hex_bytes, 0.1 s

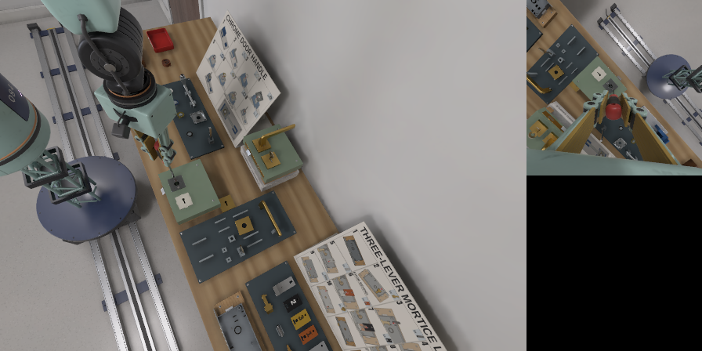R -195 652 331, 0 100 -6, -92 2 39, 31. Base. Camera 891, 13 91 40, 99 -14 0

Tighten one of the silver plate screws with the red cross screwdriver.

7FB7EC7FD80C811543FFF800800800
